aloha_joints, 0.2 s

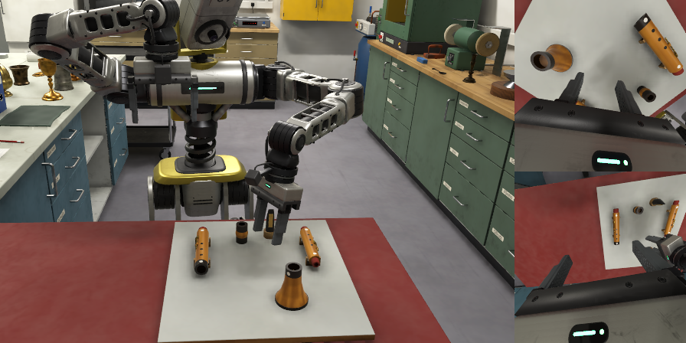R joints 126 28 -97 86 121 -102 60, 428 -109 341, 0 0 -100, 0 100 0, 110. L joints 94 25 -97 73 -82 75 -19, 554 93 116, 9 -18 -98, -92 -40 -1, 58. Torso joints 469. Camera 1434 -118 643, -90 19 -39, 19 98 3
[1.640, 0.436, -1.695, 1.280, -1.430, 1.306, -0.334, 0.53, 2.199, 0.481, -1.697, 1.504, 2.116, -1.774, 1.044, 1.00, 0.469]

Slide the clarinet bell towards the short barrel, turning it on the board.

[1.656, 0.417, -1.716, 1.222, -1.471, 1.259, -0.005, 0.53, 2.198, 0.481, -1.697, 1.503, 2.117, -1.774, 1.043, 1.00, 0.469]
